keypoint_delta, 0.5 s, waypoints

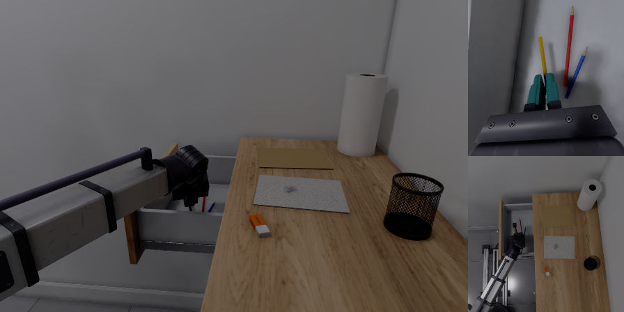R -125 455 804, -13 84 53, 97 0 25, 6. Base. Camera 511, 0 37 93, 100 -1 0

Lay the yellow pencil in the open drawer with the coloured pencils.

R500536498506498505494498502 B500500500
